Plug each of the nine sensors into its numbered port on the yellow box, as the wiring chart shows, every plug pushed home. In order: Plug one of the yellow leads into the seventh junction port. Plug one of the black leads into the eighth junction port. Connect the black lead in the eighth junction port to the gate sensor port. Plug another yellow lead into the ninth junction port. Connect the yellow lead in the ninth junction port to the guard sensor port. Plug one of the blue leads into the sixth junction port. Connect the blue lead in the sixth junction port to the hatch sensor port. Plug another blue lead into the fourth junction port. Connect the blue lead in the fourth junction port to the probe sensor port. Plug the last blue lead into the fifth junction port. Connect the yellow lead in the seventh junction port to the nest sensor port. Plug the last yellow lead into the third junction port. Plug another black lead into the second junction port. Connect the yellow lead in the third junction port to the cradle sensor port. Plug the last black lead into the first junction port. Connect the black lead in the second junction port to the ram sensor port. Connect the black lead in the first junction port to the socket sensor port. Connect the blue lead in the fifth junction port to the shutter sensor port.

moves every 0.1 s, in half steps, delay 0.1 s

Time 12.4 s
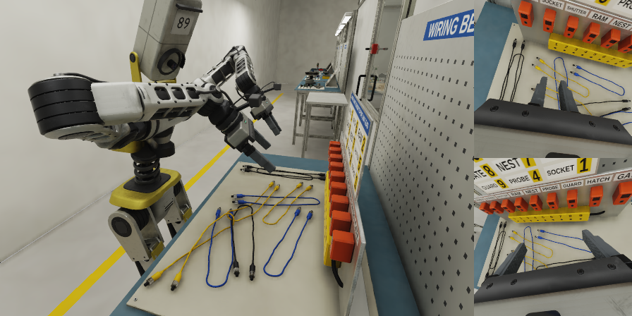C523 R517567407570571505495512401110e432521350 L535572483556581482470500405024e499509562

R475518475491522516500e506468519
R478512478492520512500e505474516
R481508481492516510500e504478514
R484506484494512506500e503484511
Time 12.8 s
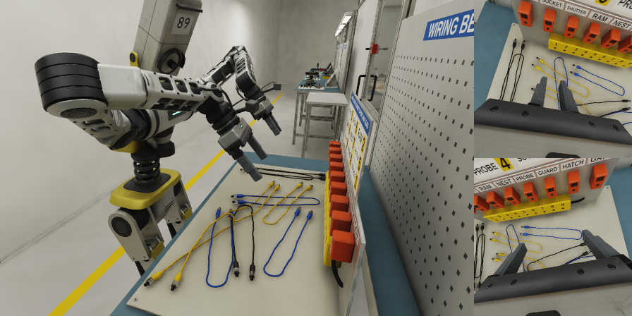C523 R511571402560579489477504403110e433514353 L535572483556581482470500405024e499509562

R491504489496508505500
R496502494497506503500
R499500497
hold
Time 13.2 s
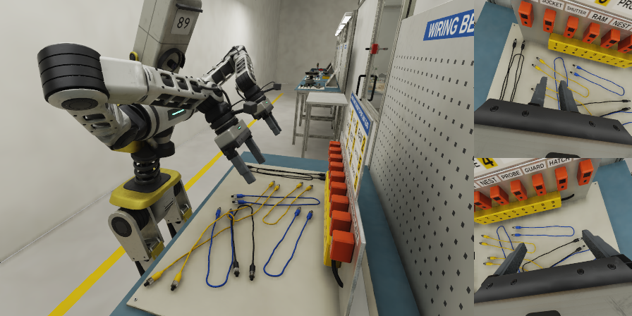C523 R509572399556581482470500405110e433511355 L535572483556581482470500405024e499509562

hold
R508512528502488501460 L493500535507504517500e493534540
R518524561501476503460 L483502577512510533500e478560575
R525534590500464506460 L479500609512514535500
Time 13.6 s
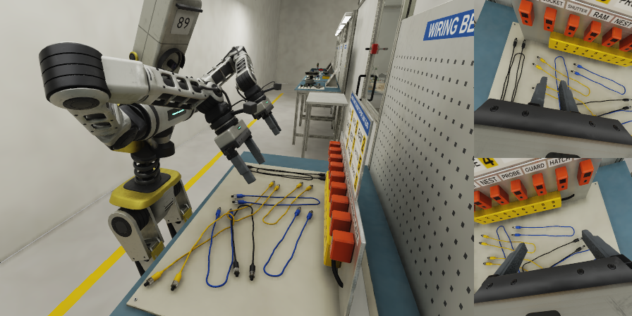C523 R510574403557581486475500403080e438510357 L534572487549586484468501405024e497515570

R527540604500458506460e576494539 L475498622511518531500e447590592
R528544608501456504460e580500545 L473496628512518527500e440600581
R530544609501456504460e581508549 L477498627512518523500
R527544610500454506500e580516551 L481498610511514518500
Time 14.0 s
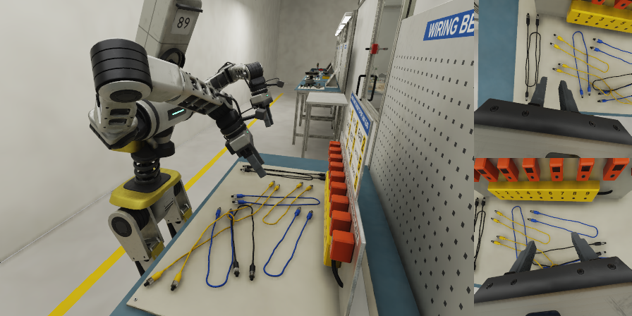C523 R515581422555583500501499400070e451510364 L529572510529595486458499409024e487530584

R528544608500454506475e577520555 L482498587511512518500
R528544608500456506500e575526560 L490498549509506511500
R526544607498456506500e569530565 L498500518505502504500
R526544607498454506500e564536567
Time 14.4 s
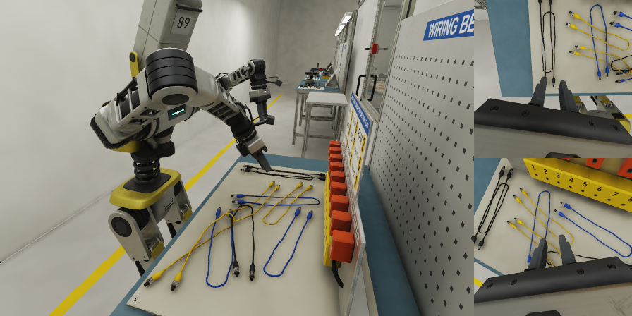C523 R522592449547586519537500407024e471516380 L526571529517598489450499414024e479542591

R526544607499454504500e559542570
R527544605499456504500e556548573
R527544605496456505500
R527542605497454503500
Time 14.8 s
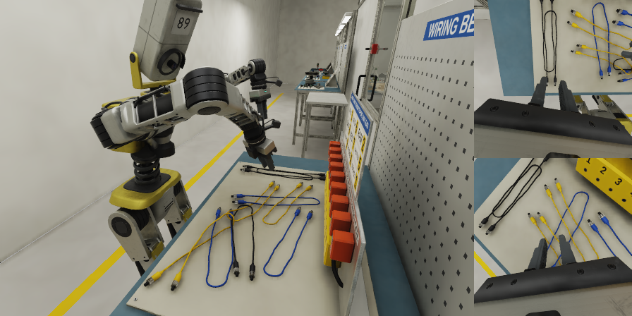C523 R526601469536588530563500422024e481523392 L526571529517598490450500414024e479542591

R526542601497456503500
R523534585497464503500
R517526564497472501500
R510514533498484499500
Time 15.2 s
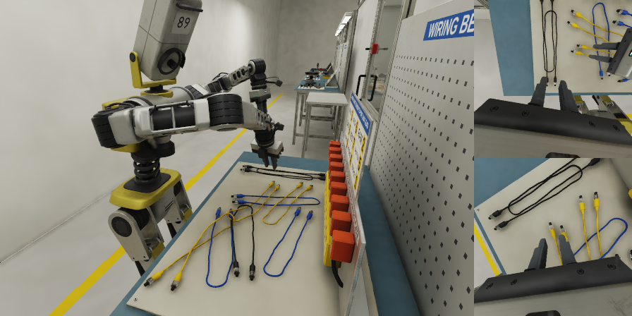C523 R531610490523590536584501445024e489537408 L526571529517598490450500414024e479542591

R503504509
hold
hold
R503536499500502500497e501510509 L500500500
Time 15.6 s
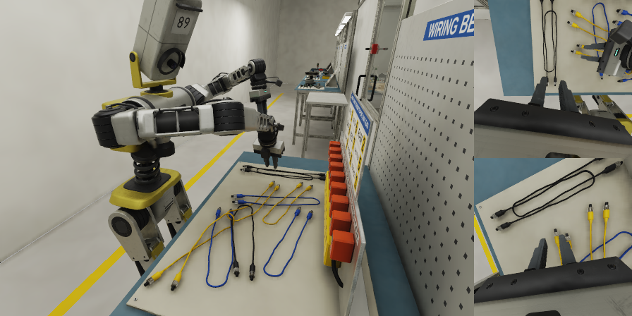C523 R532611494520591537587500451024e490541412 L526571529517598490450500414024e479542591

R503570499
R503582499
R503574497501502498500
R501560498
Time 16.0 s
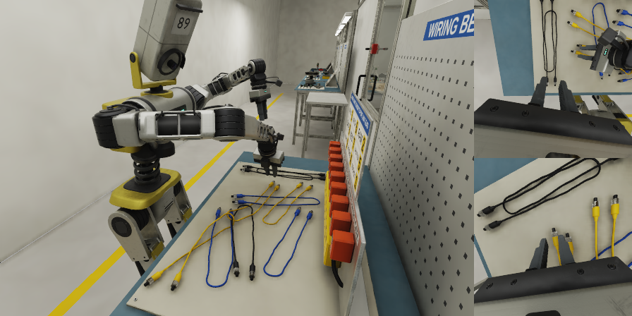C523 R533623494521591537587500451021e490547414 L526571529517598490450500414024e479542591

R498542499
R500522500
hold
L500500500
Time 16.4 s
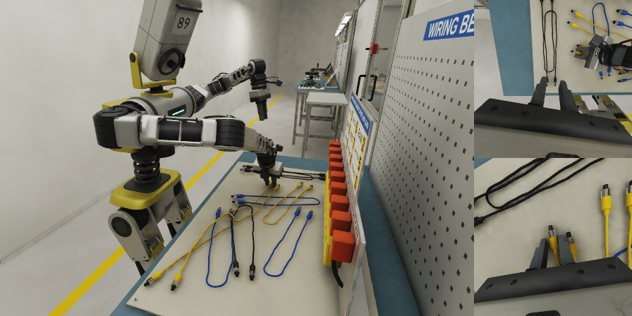C523 R533633494522590537587500450021e490553416 L526571529517598490450500414024e479542591

R500500500500500500479
hold
hold
hold
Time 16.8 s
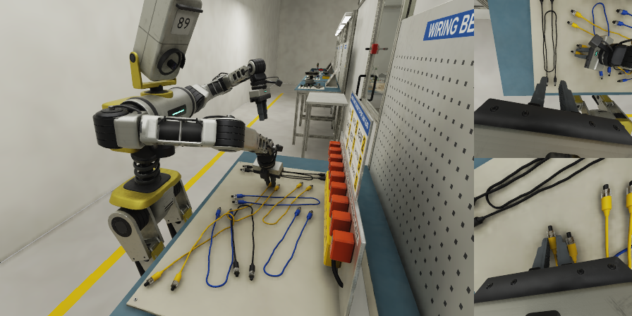C523 R533633494521590537587500450014e490553416 L526571529517598490450500414024e479542591

hold
hold
hold
R501472496
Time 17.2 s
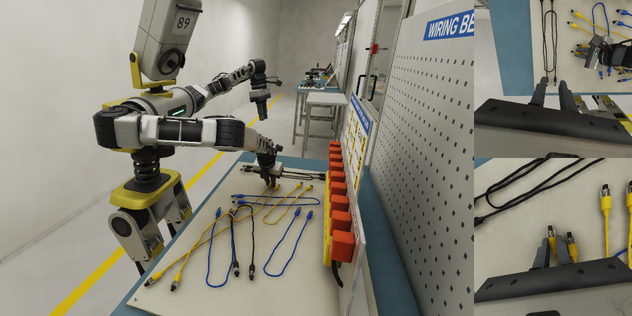C523 R533633494522590537587500450014e490553416 L526571529517598490450500414024e479542591

R501440490500502500500e501456485 Le500500500
R503414472499506502500e497432470
R506408449499514502500e491428451
R513430416500532500500
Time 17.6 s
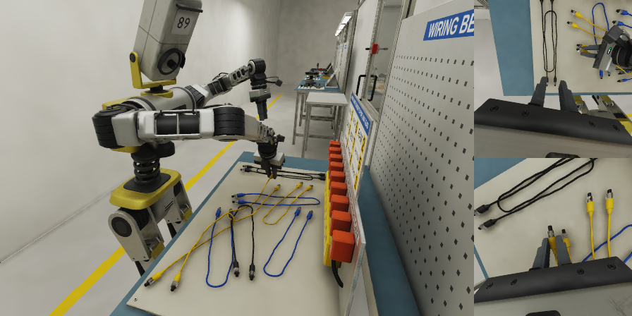C523 R534619490523590536585500447014e490544412 L526571529517598490450500414024e479542591

R515464389500548500500
R518486375500558500500
R519498371499562502500e473460441
R519502371499564502500e473468447
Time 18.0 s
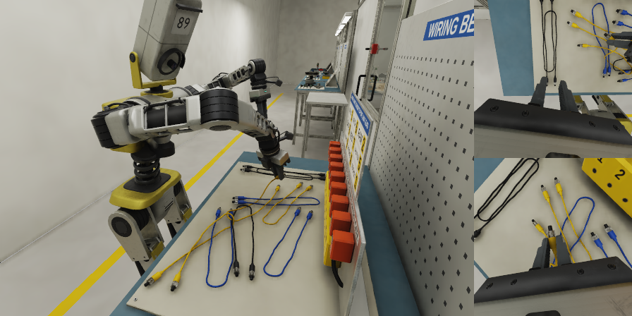C523 R538612462536590524555500417014e484530394 L526571529517598490450500414024e479542591

R517500371500564500500e472474449
R516500368500564500500e472480451
R516500368500564500500e473486455
R515502370500562500500e475502454
